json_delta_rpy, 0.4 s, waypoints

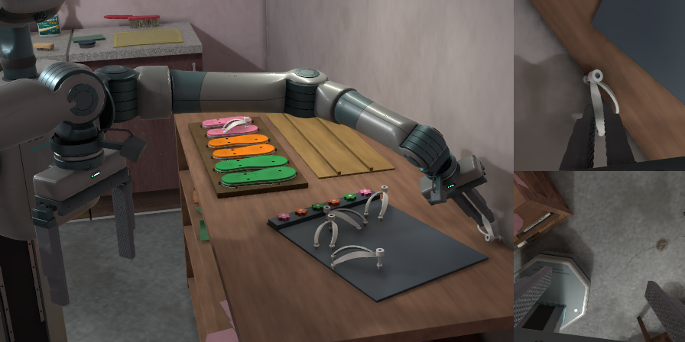R 474 -291 249, 0 0 -100, 0 -100 0, 128. L 836 528 48, 41 51 -75, -83 -13 -54, 12. Base. Camera 1112 -925 753, -47 80 -38, 87 49 -3

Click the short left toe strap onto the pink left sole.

{"right": {"position": {"x": -0.4, "y": -0.2, "z": 0.4}, "rotation": {"roll": 0.0, "pitch": -0.1, "yaw": 0.0}}, "left": {"position": {"x": -49.9, "y": -38.8, "z": 68.9}, "rotation": {"roll": -6.8, "pitch": 6.0, "yaw": 0.6}, "grip": 0.06}}
